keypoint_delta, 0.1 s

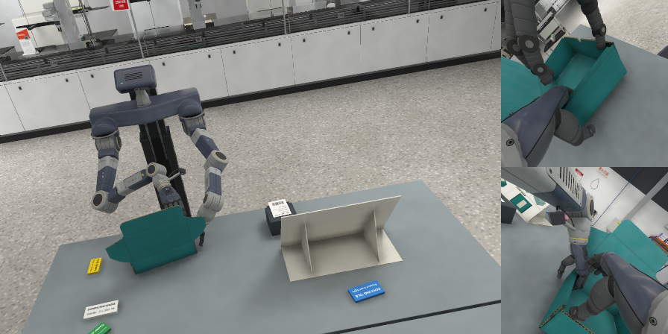R -431 1009 1403, 18 93 -33, 44 -38 -82, 86, tips 15 -2 124, 21 102 124, 4 95 125, -13 95 122, -28 95 107. L -385 1108 1337, -1 100 0, 100 1 8, 34, tips 16 -24 124, 22 -72 125, 4 -73 126, -8 -67 120, -21 -63 108. Base. Camera 1932, -7 50 86, 99 14 0

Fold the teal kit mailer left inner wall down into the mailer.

R455485514486503513510504502t501485496i500493501m500501500r501500500l500501500 L501481501543500503459499495t499526500i499477500m500479500r499470502l494469499 B500500500
